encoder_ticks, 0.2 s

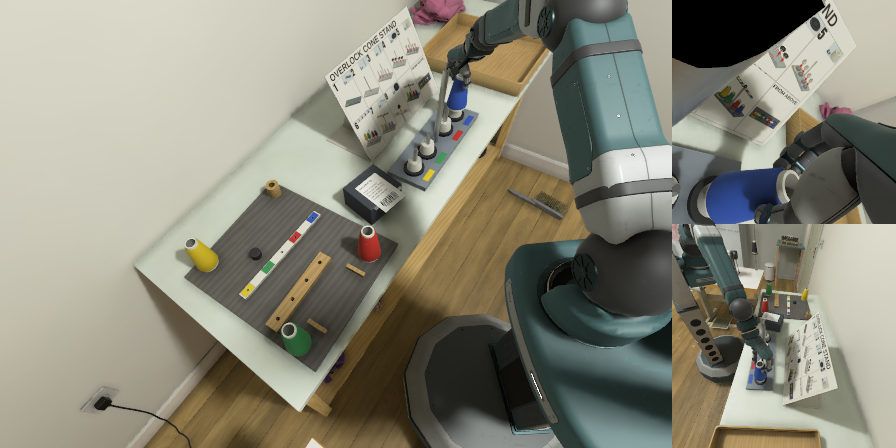R joints 91 59 69 14 -23, 53 -730 949, -24 -6 -97, 30 -95 -1, 36, tips 15 21 124, 22 72 125, 4 71 126. Torso joints 719. Base. Camera 380 178 1636, 7 -55 -83, -99 4 -11
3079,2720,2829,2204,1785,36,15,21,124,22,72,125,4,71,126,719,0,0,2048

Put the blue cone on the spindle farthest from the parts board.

3079,2746,2822,2186,1785,21,15,27,124,21,69,125,4,68,125,719,0,0,2048
